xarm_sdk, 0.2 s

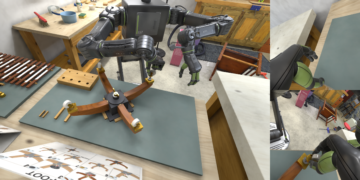R 422 -76 959, -2 2 -100, -49 87 2, 6, tips 15 33 124, 15 63 126, 7 45 63, -10 43 56, -22 42 51. L 501 102 943, 0 0 -100, -97 -26 0, 56, tips 15 -12 125, 24 -82 125, 7 -83 125, -10 -40 66, -21 -39 59. Base. Camera 922 -345 1385, -65 24 -72, 28 96 7
right.set_servo_cartesian([422.5, -75.7, 959.2, 178.7, -0.4, -150.7])
right.set_gripper_position(53)
right.move_thumb(15.3, 32.5, 124.3)
right.move_index(15.2, 62.6, 125.5)
right.move_middle(7.0, 44.5, 63.1)
right.move_ring(-10.1, 43.4, 55.6)
right.move_little(-21.9, 41.5, 50.8)
left.set_servo_cartesian([501.2, 101.5, 942.9, 179.9, 0.2, -75.1])
left.set_gripper_position(493)
left.move_thumb(15.4, -11.7, 124.6)
left.move_index(23.9, -82.0, 125.3)
left.move_middle(6.7, -82.6, 125.2)
left.move_ring(-10.2, -40.2, 65.6)
left.move_little(-21.2, -39.2, 59.3)
base.move(0.0, 0.0, 0.0)

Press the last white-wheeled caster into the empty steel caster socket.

right.set_servo_cartesian([422.2, -75.8, 953.2, 178.8, -0.4, -150.7])
right.set_gripper_position(0)
right.move_thumb(17.4, 52.9, 117.4)
right.move_index(19.3, 42.6, 118.4)
right.move_middle(6.9, 44.6, 63.0)
right.move_ring(-10.2, 43.7, 55.5)
right.move_little(-21.5, 41.5, 50.7)
left.set_servo_cartesian([501.1, 101.4, 943.0, 180.0, 0.3, -75.1])
left.move_thumb(15.3, -11.8, 124.6)
left.move_index(23.9, -82.8, 125.3)
left.move_ring(-10.3, -40.1, 65.6)
left.move_little(-21.5, -39.2, 58.7)
